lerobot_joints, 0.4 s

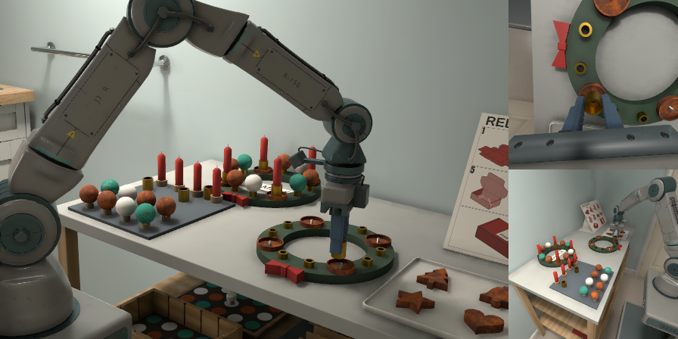R joints 32 30 -11 95 6 55 -149, 467 -343 66, 1 0 -100, 97 23 1, 26. Torso joints 394. Base. Camera -449 -787 491, 79 55 -28, 58 -82 3
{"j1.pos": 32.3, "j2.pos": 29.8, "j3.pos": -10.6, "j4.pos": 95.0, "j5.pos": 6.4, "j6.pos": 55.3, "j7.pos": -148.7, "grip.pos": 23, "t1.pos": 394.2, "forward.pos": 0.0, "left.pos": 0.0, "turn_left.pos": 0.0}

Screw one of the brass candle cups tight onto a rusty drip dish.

{"j1.pos": 32.9, "j2.pos": 30.4, "j3.pos": -10.4, "j4.pos": 95.1, "j5.pos": 6.2, "j6.pos": 54.2, "j7.pos": -149.8, "grip.pos": 18, "t1.pos": 394.2, "forward.pos": 0.0, "left.pos": 0.0, "turn_left.pos": 0.0}
